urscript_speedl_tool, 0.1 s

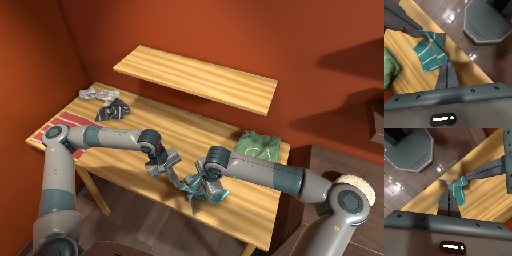R 43 828 430, -17 98 13, -33 -17 93, 3. L -49 881 492, 34 93 -10, -84 26 -48, 2. Base. Camera 983, 1 74 67, 100 -2 0

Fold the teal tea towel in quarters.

speedl(in_tool([0.013, -0.009, 0.005, 0.00, 0.00, 0.00]), a=5) # right
rq_move(255) # right
speedl(in_tool([-0.002, 0.012, -0.001, 0.00, 0.00, 0.00]), a=5) # left
rq_move(244) # left
set_base([0.000, 0.000, 0.00])
